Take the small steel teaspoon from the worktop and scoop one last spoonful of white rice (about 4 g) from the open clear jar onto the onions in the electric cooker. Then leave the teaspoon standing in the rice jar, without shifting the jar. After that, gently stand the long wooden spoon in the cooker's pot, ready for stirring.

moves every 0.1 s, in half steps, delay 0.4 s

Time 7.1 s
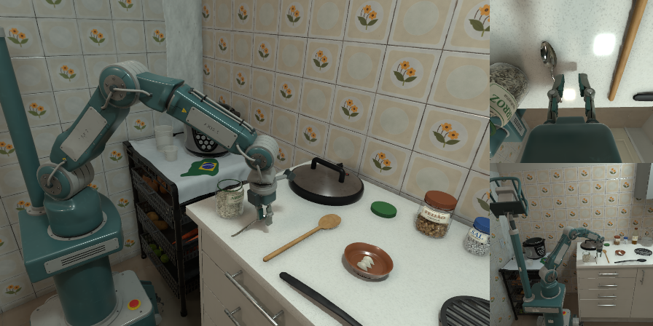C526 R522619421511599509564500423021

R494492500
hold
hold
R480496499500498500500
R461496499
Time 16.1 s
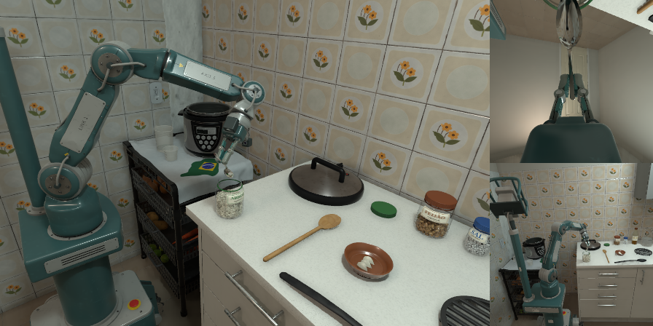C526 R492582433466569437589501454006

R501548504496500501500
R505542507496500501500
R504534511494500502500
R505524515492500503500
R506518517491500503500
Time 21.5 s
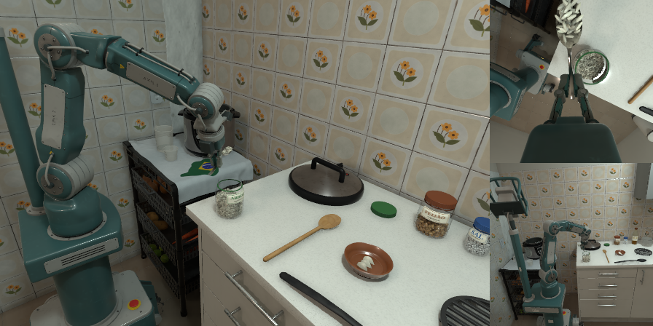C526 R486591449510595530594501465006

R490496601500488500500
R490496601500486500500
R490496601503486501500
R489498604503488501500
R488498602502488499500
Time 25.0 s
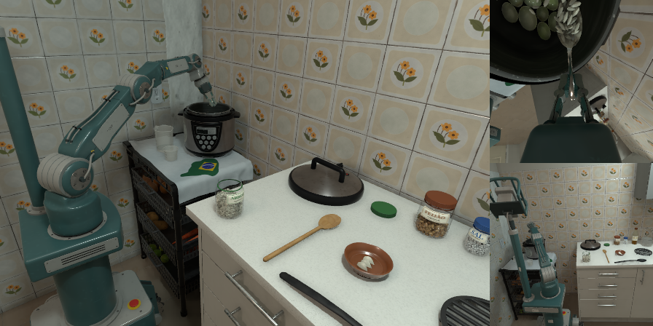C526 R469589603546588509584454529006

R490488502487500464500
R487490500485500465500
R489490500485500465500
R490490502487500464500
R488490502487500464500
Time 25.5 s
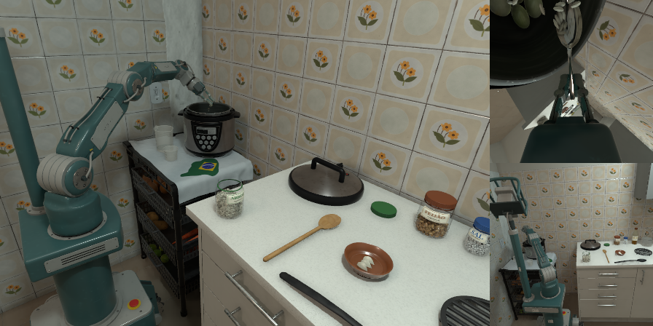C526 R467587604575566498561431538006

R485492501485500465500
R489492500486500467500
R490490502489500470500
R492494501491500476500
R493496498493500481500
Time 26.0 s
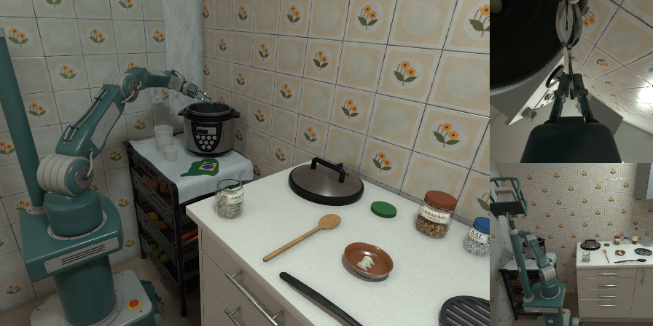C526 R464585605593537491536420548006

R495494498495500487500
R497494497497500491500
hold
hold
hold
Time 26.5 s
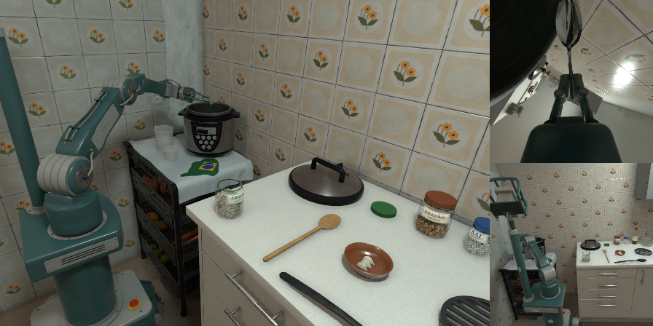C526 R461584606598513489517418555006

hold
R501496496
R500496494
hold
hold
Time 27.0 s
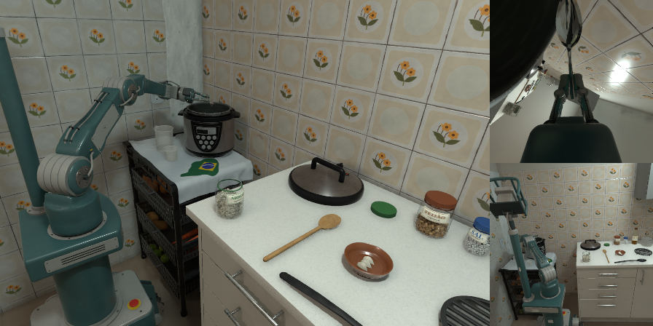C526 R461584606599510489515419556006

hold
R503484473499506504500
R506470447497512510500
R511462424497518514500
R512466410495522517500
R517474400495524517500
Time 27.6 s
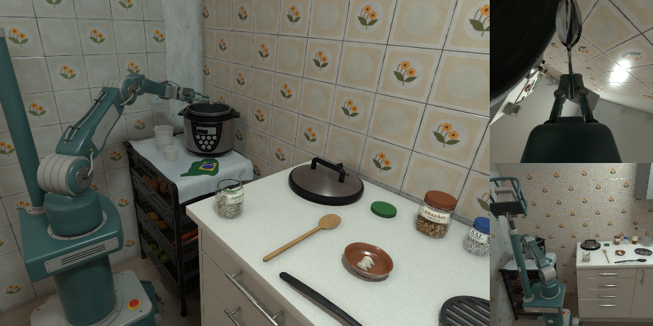C526 R461584606599510489515419556006

R519482393495526517500
R521488393494526519500
R523492392494526519500
R522492390494526519500
R522492390494526519500
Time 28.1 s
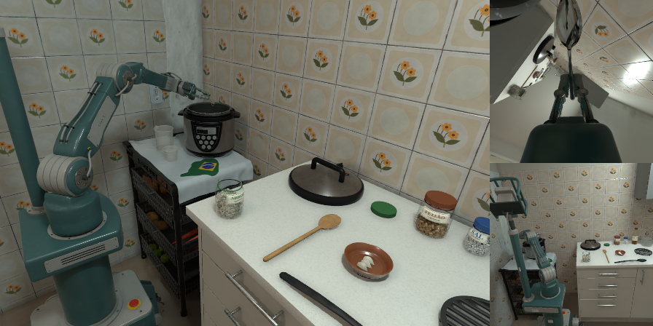C526 R464577586594521472534424555006

R521492393496526518500
R523494392494526519500
R523492392494526519500
R521492393494526519500
R521492393496526518500
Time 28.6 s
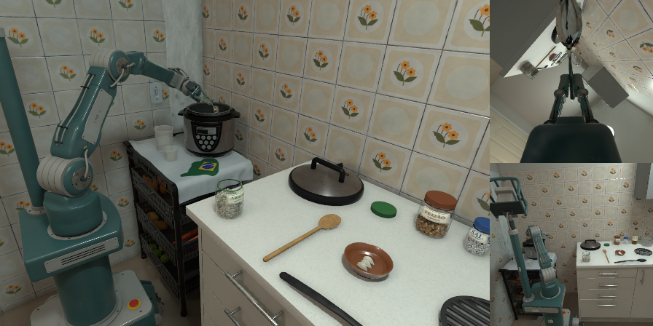C526 R470575557580534451558434548006

R521492393496526518500
R523492392494526519500
R521492393494526519500
R521492393494526519500
R521492393494526519500
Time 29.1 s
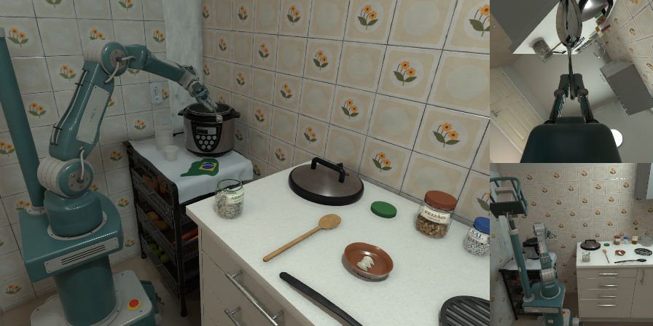C526 R476574528559544432578448535006

R521492394493524517500
R521492393493524517500
R523492392494526519500
R523492392496526518500
R521492394495524517500
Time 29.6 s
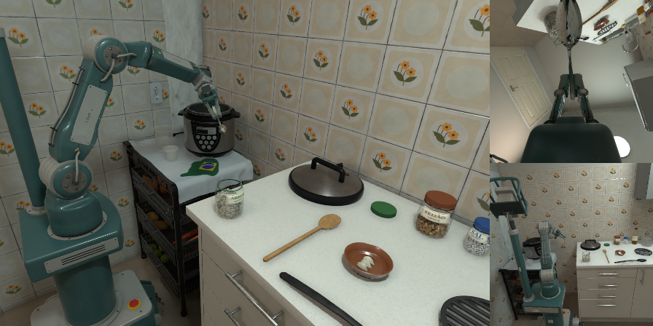C526 R482573499533548419592465517006

R522494396493524517500
R522496396494524519500
R522500396494524519500
R520510403495522517500
R519524412495520515500
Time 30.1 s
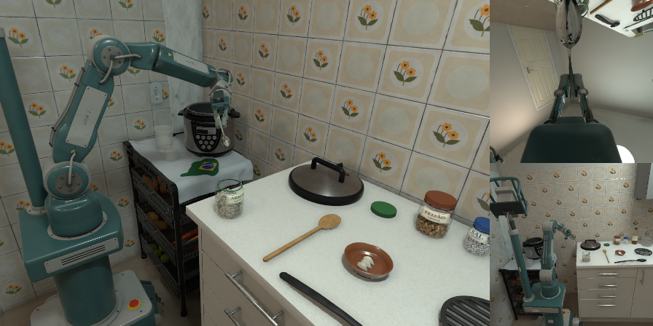C526 R488571471505547412598482495006

R517538434493516511500
R510550458495510508500
R504556482
R500558494
R498552501498500501500
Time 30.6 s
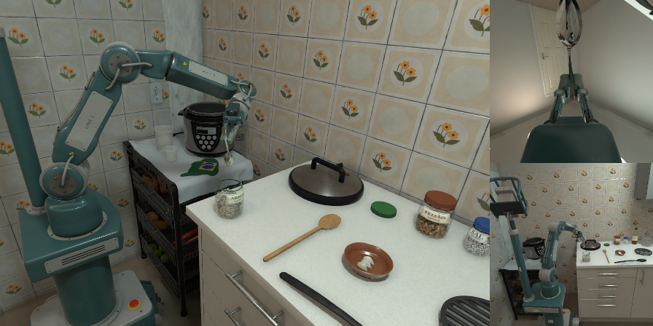C526 R494574444478542412597497474006

R499544503
R499536503
R499530503
R499526503
R498522501
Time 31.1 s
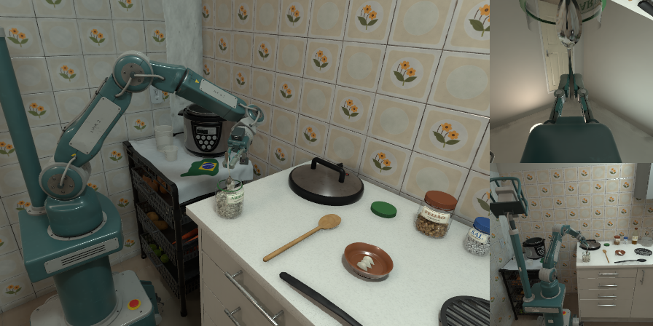C526 R496589439472538412595500470006

R498516501
R498510501
hold
R497500499
hold
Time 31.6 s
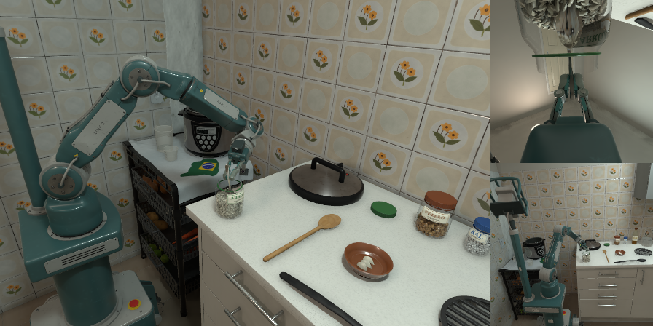C526 R496598439472537412595500470006

hold
hold
R499498498500500500514
hold
hold
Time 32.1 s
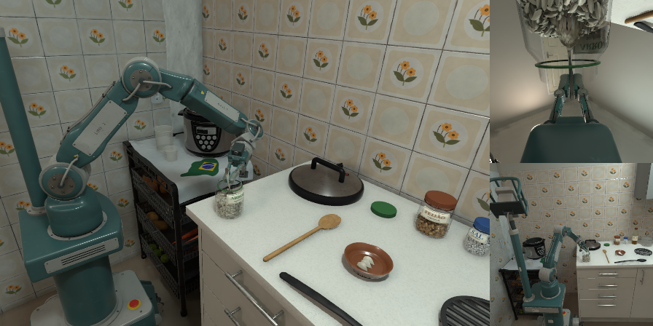C526 R496600440472537412595500470006

hold
hold
hold
hold
hold
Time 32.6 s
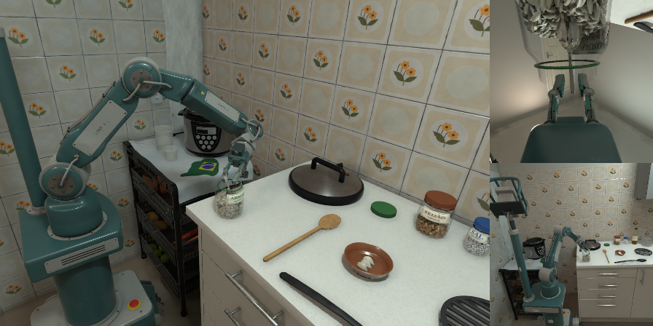C526 R496600440472537412595500470020

R496498501
hold
hold
hold
R501488508
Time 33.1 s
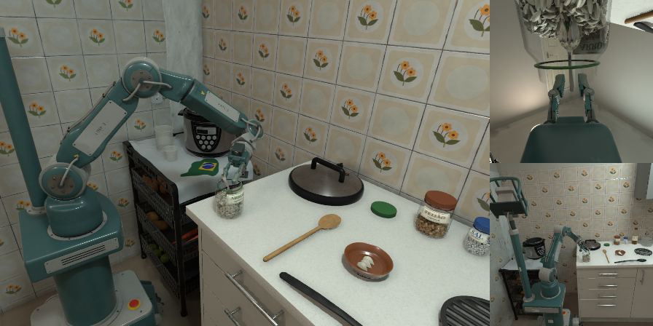C526 R496600440472537412595500470020

R504478518
R506466521503502497500
R506456521509504495500
R505442513516506490500
R507434502522510486500
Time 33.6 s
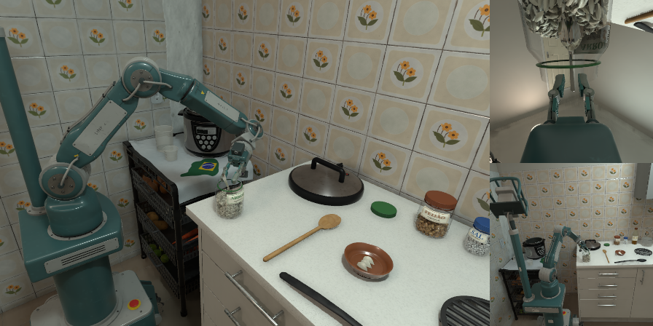C526 R496600440472537412595500470020

R517442481525512482500
R528454466527512480500
R539470454529512479500
R546480445529512481500
R550488439529512481500
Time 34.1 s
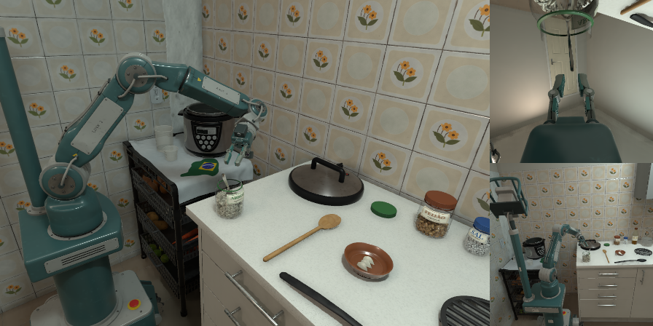C526 R499587445471549418594497465020

R550494439529512479500
R548504440529512479500
R546514445527512480500
R544524446527512480500
R544530446529512479500
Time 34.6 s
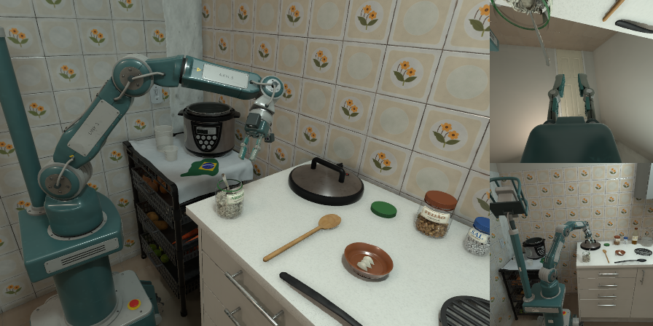C526 R510580433474574438588492453020

R543534448529512481500
R541536449529512481500
R535542455527512480500
R527548463527512480500
R518558474529512479500
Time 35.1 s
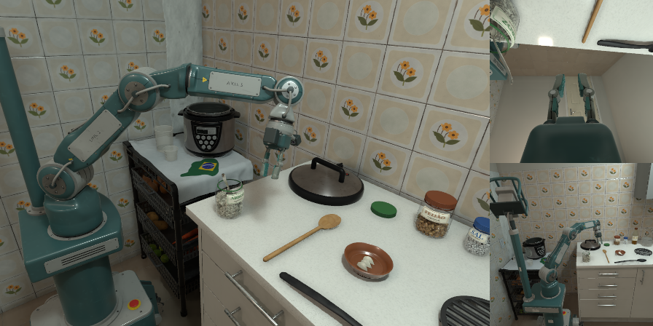C526 R523585417484591463580490440020

R510566481529514479500
R506570487527512480500
R503568490525510482500
R499558492521508486500
R498544494513506489500
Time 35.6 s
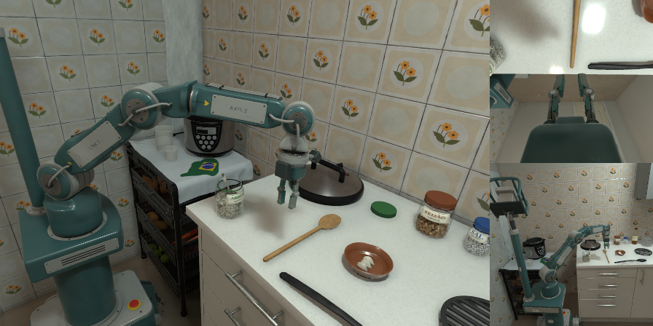C526 R533598406498599490571494429020

R499526498506504494500
R498512501
hold
R496498501
hold
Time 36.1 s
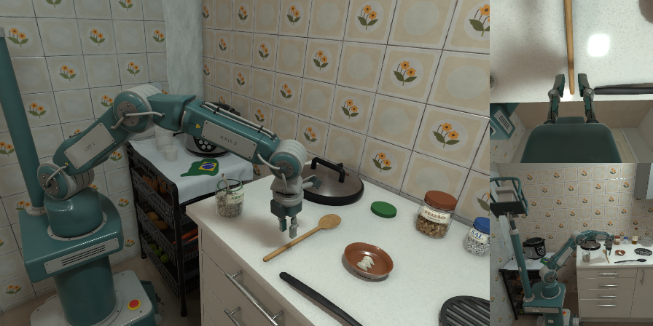C526 R535615403513599510563500423020

hold
hold
hold
hold
R496494501
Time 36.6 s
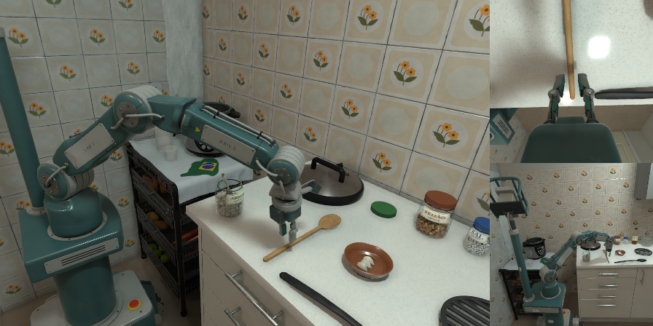C526 R535618403514598511563500422020

hold
hold
hold
hold
R498500501500500500508
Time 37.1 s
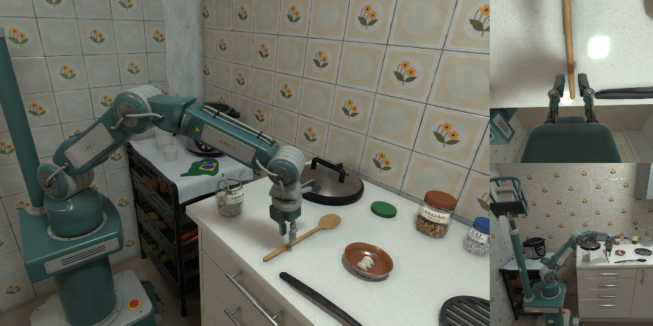C526 R535617403514598511563500422020

R496510501
R496522501
R496530501
R498532501
R497524499
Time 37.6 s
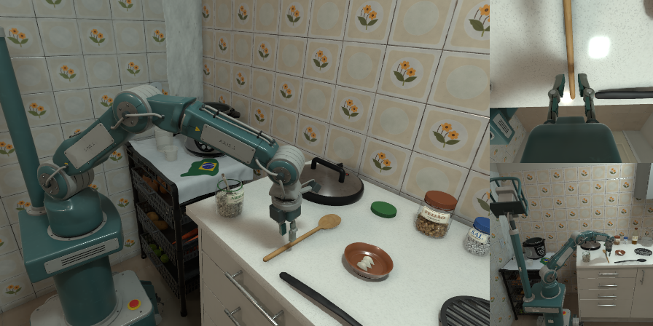C526 R535618403514598511563500422020

R496516499
R496508501
R498504501
hold
hold
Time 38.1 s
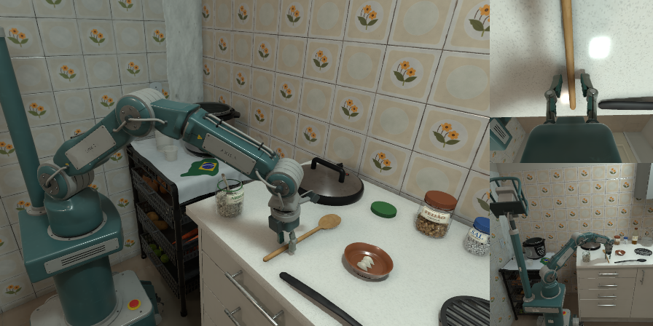C526 R535626403513598511563500422028

R498498501500500500472
hold
hold
R496500501
hold
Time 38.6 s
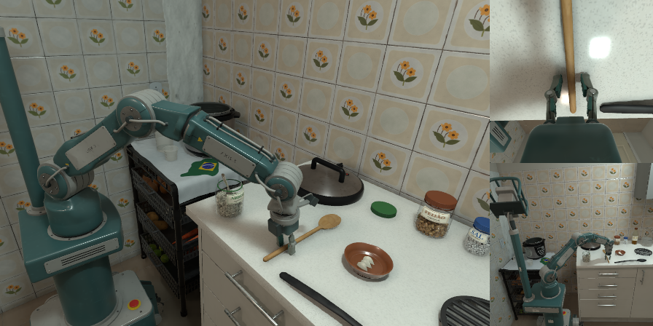C526 R535627403514598511563500422028

hold
R494498502
R492484507
R490468512
R483446519
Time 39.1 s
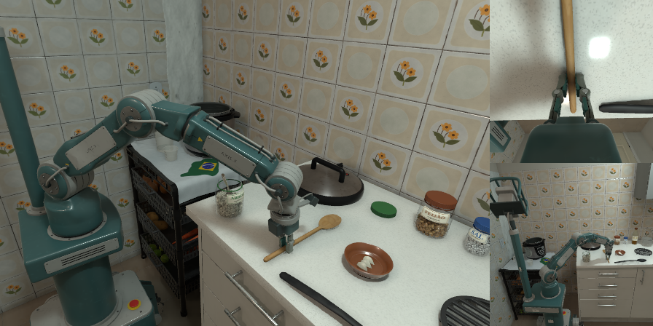C526 R535627403514599511563500422010

R474432529501502502500
R467420538501502504500
R464414543
R461410546501502504500
R460412548
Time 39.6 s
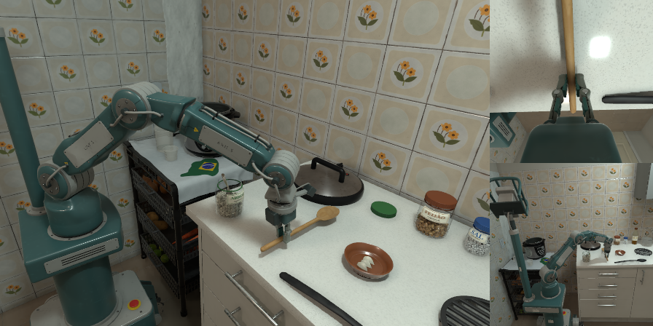C526 R533621405514599511563500422010

R460414553501502504500
R458418555502502506500
R459424562503504509500
R459430568503506509500
R460438576502506512500
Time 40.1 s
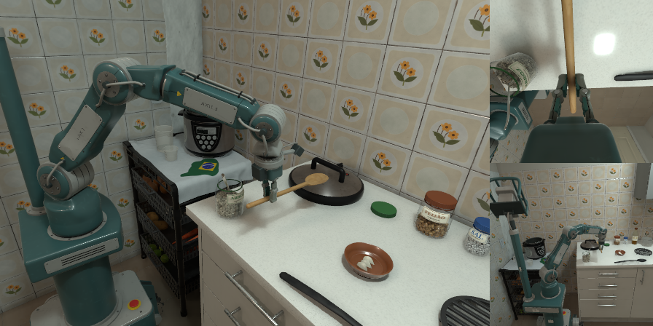C526 R523599417511599511561502421010

R460444583503508514500
R457452586504508516500
R455460587504510518500
R454466591505512519500
R452472592506512521500
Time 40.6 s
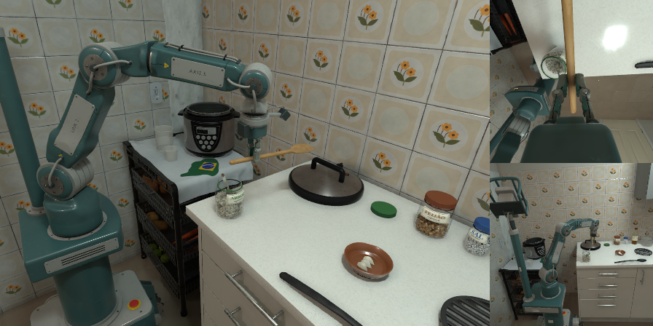C526 R511579437502599512557509418010

R451474592506512523500
R451476592506512523500
R452476592506512521500
R453474594506512521500
R453474594506512521500
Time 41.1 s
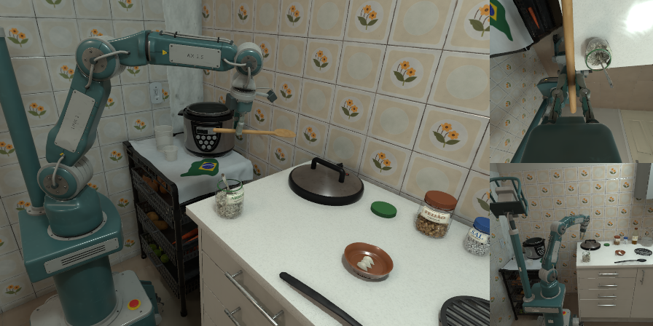C526 R500570459488598516547519414010

R451476594506512523500
R451476594506514523500
R453476594504514524500
R453474594506512521500
R453476594506512521500
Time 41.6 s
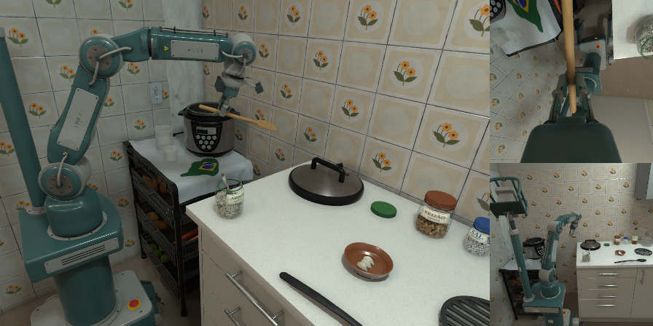C526 R486564487469592523530532410010

R452476592506514523500
R455476593506514523500
R453474594506512521500
R453476594506512521500
R453476594506514523500
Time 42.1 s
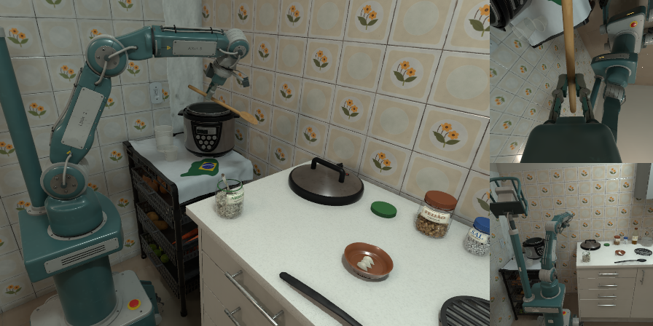C526 R473558513454583531511540409010

R454476591506514523500
R453476594506514521500
R455476593506514521500
R455476593506514521500
R455474593506514523500
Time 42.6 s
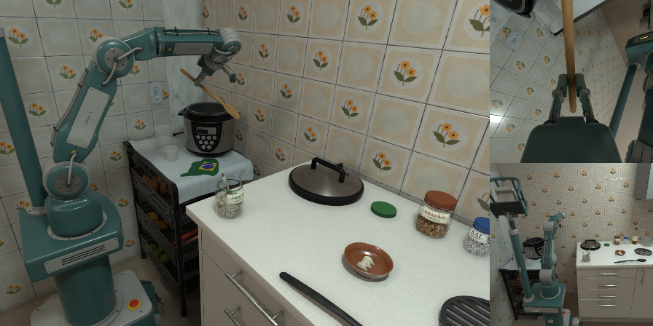C526 R460552538442571540492544411010

R455474593506514523500
R456476590506512521500
R461480580507512519500
R467482567506510517500
R477484547504508511500
